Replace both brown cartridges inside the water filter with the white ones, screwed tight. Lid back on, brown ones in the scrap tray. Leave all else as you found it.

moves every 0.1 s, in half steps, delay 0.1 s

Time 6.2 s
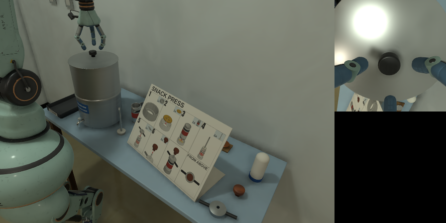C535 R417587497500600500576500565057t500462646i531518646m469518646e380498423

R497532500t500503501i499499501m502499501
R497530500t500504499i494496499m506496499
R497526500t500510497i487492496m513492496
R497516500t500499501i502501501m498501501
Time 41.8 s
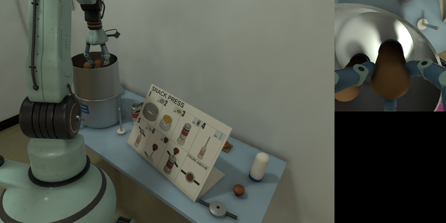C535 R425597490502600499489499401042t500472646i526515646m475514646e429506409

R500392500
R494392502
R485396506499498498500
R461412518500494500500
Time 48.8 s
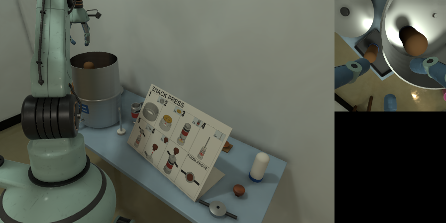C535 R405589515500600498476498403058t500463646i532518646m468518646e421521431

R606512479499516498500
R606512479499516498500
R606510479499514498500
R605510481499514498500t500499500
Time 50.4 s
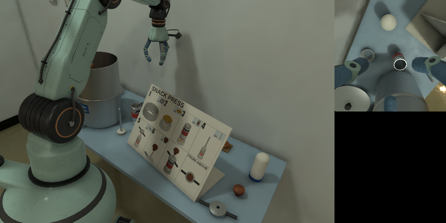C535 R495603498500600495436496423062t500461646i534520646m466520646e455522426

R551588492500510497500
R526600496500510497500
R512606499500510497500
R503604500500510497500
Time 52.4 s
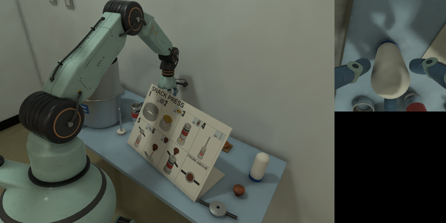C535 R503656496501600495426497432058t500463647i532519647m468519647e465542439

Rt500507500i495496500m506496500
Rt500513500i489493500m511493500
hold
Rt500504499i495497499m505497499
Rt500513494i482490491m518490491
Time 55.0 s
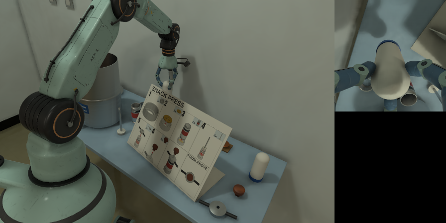C535 R502624496501600495433498426041t500472646i525515646m475515646e460527430

R476394498498494501500
R463398497500494500500
R453402497500492500500
R445406496498490501500
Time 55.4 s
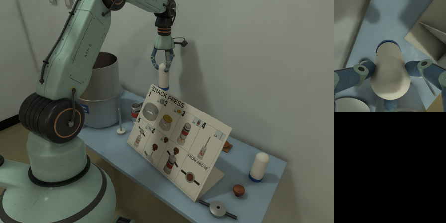C535 R495602495502600496437498423041t500472646i525515646m475515646e453519424

R432414495498488501500
R424422494500486500500
R416430494500484500500
R411436493498482501500
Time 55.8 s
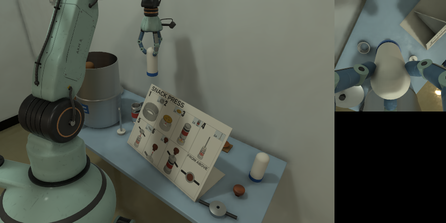C535 R479585494503600496445498416041t500472646i525515646m475515646e444512417

R409442494500480503500
R406446494500480503500
R405448492498480501500
R404448493498478501500
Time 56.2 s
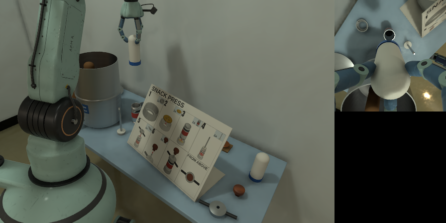C535 R459573492503600496458497409041t500472646i525515646m475515646e437507410

R402454495500476503500
R399468494500474503500
R401494493500478503500i467479478m534479477
R404524493498482501500
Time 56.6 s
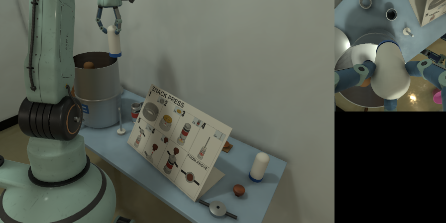C535 R437567491503600496475497403041t500472646i525515646m475515646e431505406

R426558497498484501500
R452586498500486503500
R474602499501488502500
R490604500501490502500
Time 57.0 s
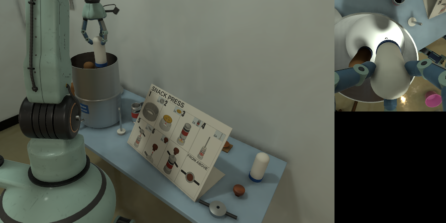C535 R425584490503600496486496401041t500472646i525514646m475515646e429505407

R498600501501494502500
R500594500500496500500
R500568500
R500544500
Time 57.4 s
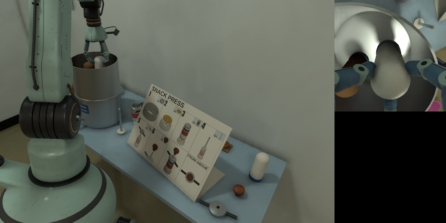C535 R425604490503600496490496401041t500472646i525514646m475515646e429508412

R502520499
hold
hold
hold
R500510500
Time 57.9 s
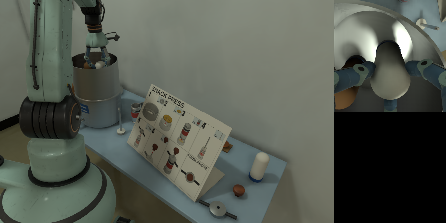C535 R425606490503600496490496401041t500472646i525514646m475515646e429508413

R500522500
R500524500
R500516500
R500512500
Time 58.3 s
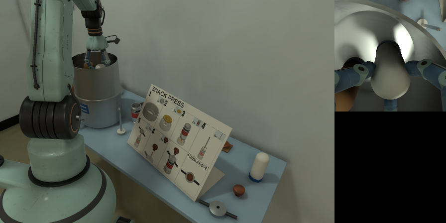C535 R425611490503600496490496401041t500472646i525514646m475515646e429509415

R500512500
R500508500
hold
hold
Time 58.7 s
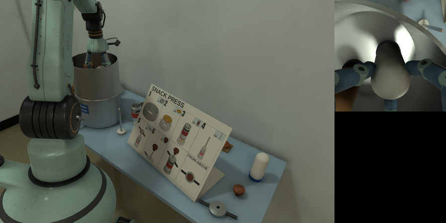C535 R425612490503600496489497401041t500472646i526514646m475515646e429509415

R500504500502534499500
R500504500503570498500
R500504500505596496500t500527487m533478477
R498504501505610496500
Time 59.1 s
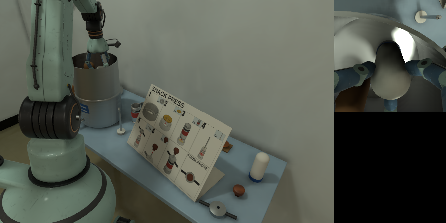C535 R425612490504600497448499415041t500471646i526514646m476515646e429509415

R498504501506616498500
R500504500506618498500
R500502500505618496500i465482478m531478478
R501502502505618496500
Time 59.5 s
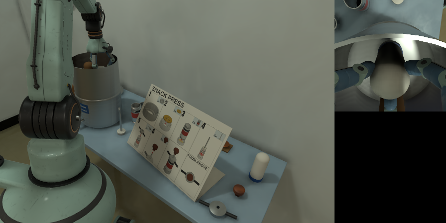C535 R425612490503600497401503484041t500470646i526513645m476514646e429509415

R501502502505620496500
R501502502505618496500t500529486i467482480
R501502502505616496500
R500502500506616495500
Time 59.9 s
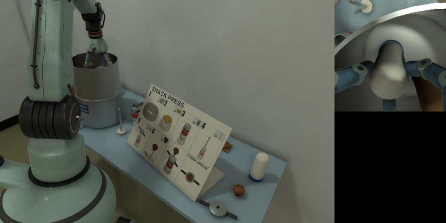C535 R425612490503600497426504567041t500470646i525513645m475513646e429509415

R500502500506616495500
R500502500505618496500
R500502500505618496500
R500502500505618496500t500530485i469481481m534480477
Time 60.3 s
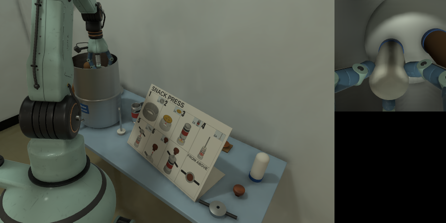C535 R425612490503600497504503600041t500470646i524514645m474513646e429509415

R500502500504616495500
R500502500504616495500
R500502500504616495500
R500502500505618496500
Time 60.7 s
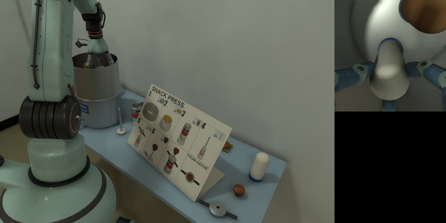C535 R425612490503600497579499561041t500471646i524514645m473513646e429509415

R500502500504618495500t500528486i470480481m535480476
R500502500505616496500
R500502500505616496500
R498502501505618496500
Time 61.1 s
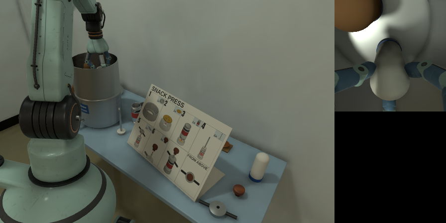C535 R425613490503600497598496478041t500472645i524515645m474514646e429509415

R498502501505618496500
R498502501505616496500t500527487i470478480m536479475
R498502501503602498500
R498500501503582498500
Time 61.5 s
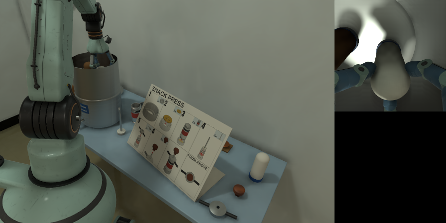C535 R425613490503600498549496413041t500472645i526514645m475515646e429509415

R498500501502548499500i467479479m534478476
hold
hold
hold
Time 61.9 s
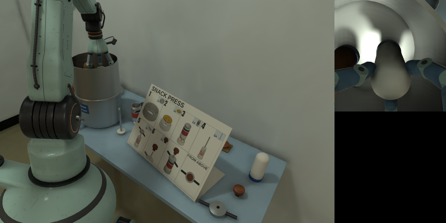C535 R425613490504600498529497404042t500472645i526514646m475515646e428509415

R500502503t500514495i482489492m518487491
Rt500499500i499500500m501500500
Rt500498500i502501500m498501500
Rt500496500i503501500m497501500
hold
Rt500499500m499500500
R500496500498482501500
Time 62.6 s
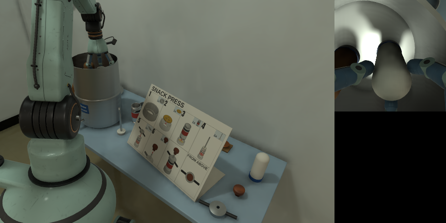C535 R425613490504600497529496404049t500468646i529516646m472517646e428509415

R500488500497450500500
R500484500496418501500t500499500m499500500
R500488500494398502500i500501500
R500494500494386502500
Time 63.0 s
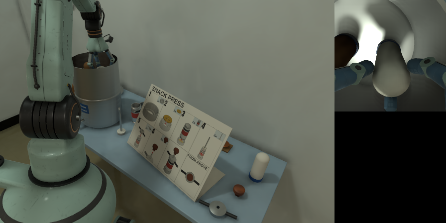C535 R425611490504600497568495427050t500468646i530515646m472517646e428509415

R500498500494384502500
R500500500494382502500t500499501m499500501
R500500500494384502500t500498501i501501501
R500500500492384503500
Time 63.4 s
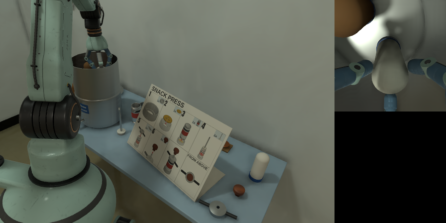C535 R425610490505600497600495505051t500467646i529516646m471517647e428509414

R500500500494382505500m499500500
R500500500494384505500
R500498500494384502500
R500498500494384502500
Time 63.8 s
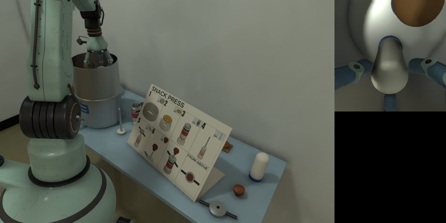C535 R425610490505600496560500580054t500465646i531517647m470517647e428509414

R500500500494382505500
R500500500494382505500
R500500500492382503500
R500500500494384502500
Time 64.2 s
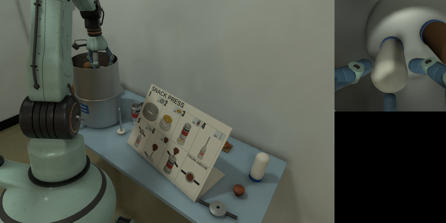C535 R425610490505600497476504597054t500465646i531517647m470517647e428509414

R500500500494384502500
R500500500492382503500
R500500500494384505500
R500500500494384505500
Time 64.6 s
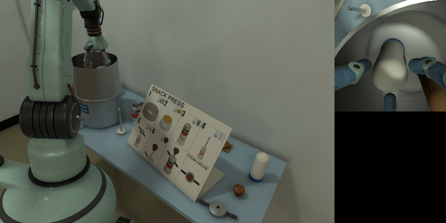C535 R425610490505600496410506542054t500465646i531517647m470517647e428509414

R500498500494384502500
R500500500494382502500
R500500500495384504500
R500502500494382505500
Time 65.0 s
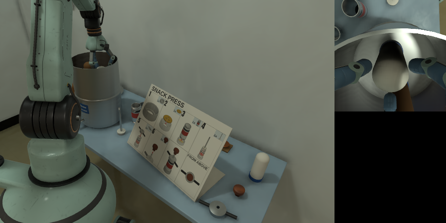C535 R425610490505600496410503457054t500465646i531517647m470517647e428509414

R500504500492384503500
R500510500494390502500
R500514500497404502500
R500512500497432502500t500512500i489494500m511494500
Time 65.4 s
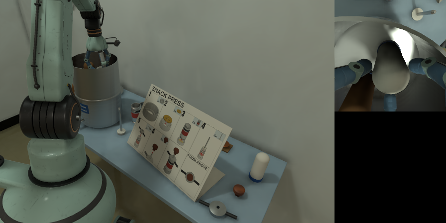C535 R425611490505600496471498404054t500465646i531517647m470517647e428509415

R500506500498470501500t500504499i494497498m506497498
Rt500514496i482490493m518490493
Rt500520490i471483483m528484484
Rt500527486i464479477m535481477
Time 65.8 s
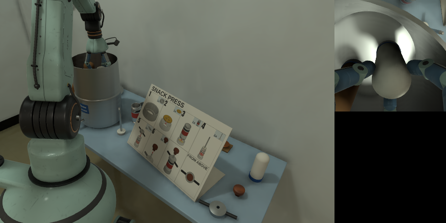C535 R425612490505600496493497400043t500471646i527516646m474514646e428509415

hold
R500498500500518500500i465479478m534482479
R500498500502550499500t500525488
R500498500505582496500
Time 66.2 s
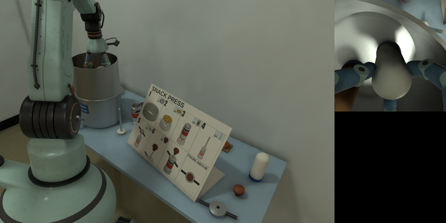C535 R425613490505600496482497402041t500473645i526515646m475514646e428510416

R500498500508604497500m533481479
R500498500508614497500
R500498500505616496500
R500498500506618495500
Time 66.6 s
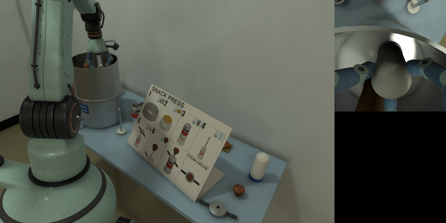C535 R425613490505600496418502443041t500472645i527514646m476514645e428510416

R500498500506616495500
R499498498506618495500t500527487i464482478m531482480
R500498500506616495500
R498498501508616494500
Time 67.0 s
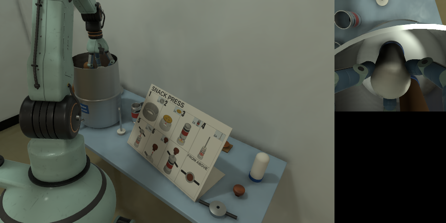C535 R425613490504600495404505526041t500471646i526513645m476513645e428510416

R497498500508618494500i465483480m532483480
R498498501508618494500
R498498501506618495500
R498498501506616495500t500528485i467483481m534484479
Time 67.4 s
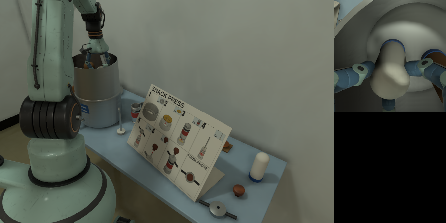C535 R425613490504600496459506591041t500471646i525514644m474512646e428510416

R498498501508618494500
R498498501508618494500i468482482
R498498501506616495500
R500498503505618494500
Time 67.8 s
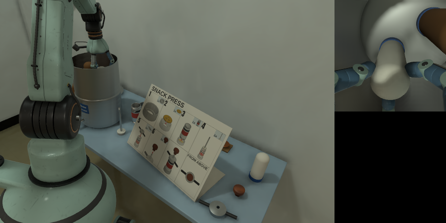C535 R425613490504600497544501590041t500472645i524515644m474512646e428509415

R500498503505618494500t500527487i469480482m536484477
R500498503506616495500
R500498503506616495500
R500500503505618496500t500526487i469478481
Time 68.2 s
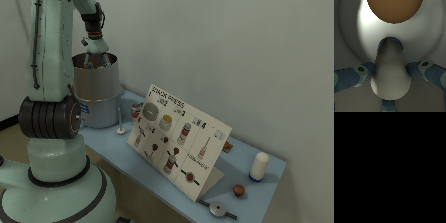C535 R425613490504600497597496523041t500472645i524516645m474513647e428509415

R500500503506616495500
R500498503506618495500
R500500503505618496500
R501500502505610496500
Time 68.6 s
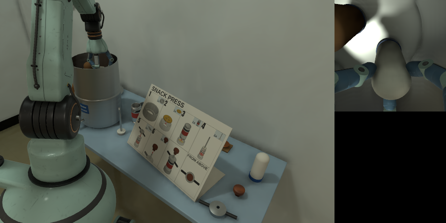C535 R425613490505600497580494440041t500473645i526515646m475514646e428509415

R501498502505596496500
R501498502503566498500
R501498502502530499500t500525488i465479479
hold
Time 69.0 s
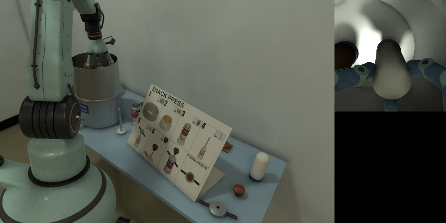C535 R425613490505600497531495405041t500473645i527515646m476515646e428509415

hold
Rt500519492i472484486m526485485
Rt500507498i490494497m510495497
Rt500499500i501500500m499500500
Rt500497500i503501500m498502500
R501500502i502501500m498501500
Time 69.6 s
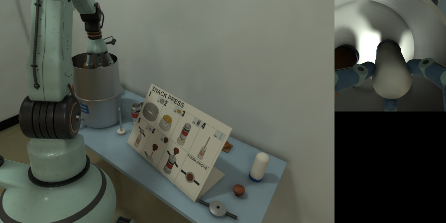C535 R425613490505600497530495405046t500470645i529516647m474516646e428509415

hold
R500500500498494501500
R500492500497466500500
R500486500496432501500m501500499
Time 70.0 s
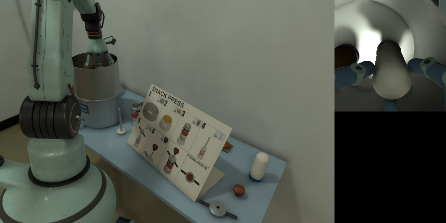C535 R425612490505600496540495409049t500469645i530516647m472517647e428509415

R500486500494406502500
R500492500492392503500
R500496500492384503500
R500498500492382503500
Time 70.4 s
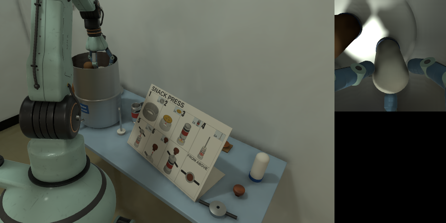C535 R425610490506600496593493463048t500469645i530516647m473517646e428509415

R500500500492384503500
R500500500491382504500m498501501
R500500500491384504500t500498501i501501500m497501501
R500500500494384505500
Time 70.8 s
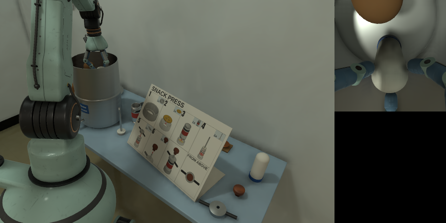C535 R425610490506600495588497548049t500469645i530516647m472517646e428509415

R500500500494384505500
R500500500492382506500t500499500
R500500500491382504500t500498501
R500500500492384503500
